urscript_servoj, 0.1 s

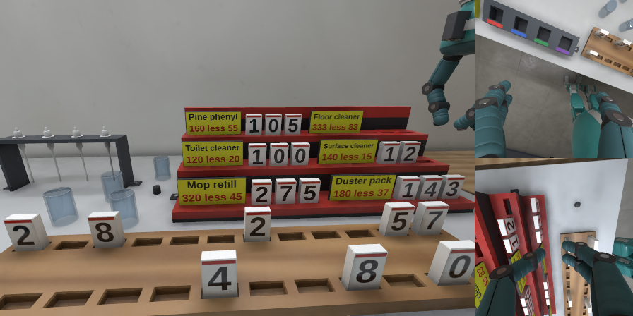R joints 102 106 -90 109 -73 86 42, 374 -447 176, -2 1 -100, -94 33 2, 25, tips 0 -21 145, 12 20 147, -12 20 146. L joints 135 96 -100 115 -61 97 -45, 361 320 295, 0 0 -100, 0 -100 0, 126, tips 0 75 145, 12 -74 147, -12 -74 147. Torso joints 470. Base. Head -21 18. Camera 194 -33 215, 89 -34 -31, -36 -93 0
servoj([1.7837, 1.8527, -1.5630, 1.9102, -1.2729, 1.4950, 0.7387]) # right
rq_move(205) # right
set_thumb([0.000, -0.021, 0.145]) # right
set_index([0.012, 0.020, 0.147]) # right
set_middle([-0.012, 0.020, 0.146]) # right
servoj([2.3594, 1.6691, -1.7413, 2.0156, -1.0643, 1.6849, -0.7810]) # left
rq_move(0) # left
set_thumb([0.000, 0.075, 0.145]) # left
set_index([0.012, -0.074, 0.147]) # left
set_middle([-0.012, -0.074, 0.147]) # left
set_torso([0.470])
set_base([0.000, 0.000, 0.0000])
set_head([-0.3670, 0.3137])

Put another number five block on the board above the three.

servoj([1.7743, 1.9500, -1.5338, 2.1708, -1.2702, 1.4681, 0.8823]) # right
set_thumb([0.000, -0.022, 0.145]) # right
servoj([2.3602, 1.6697, -1.7408, 2.0166, -1.0646, 1.6852, -0.7804]) # left
